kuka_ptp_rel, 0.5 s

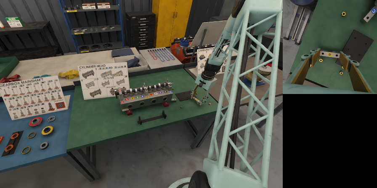R joints 38 53 99 0 28 33, 667 -498 834, 0 0 -100, 95 32 0, 81. Torso joints 186. Base. Head -16 43. Camera 59 187 1621, 70 -20 -68, -27 -96 0

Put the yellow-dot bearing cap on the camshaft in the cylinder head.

PTP_REL {A1 -0.06, A2 -1.64, A3 0.22, A4 0.05, A5 1.39, A6 0.53}
GRIP(69.6)
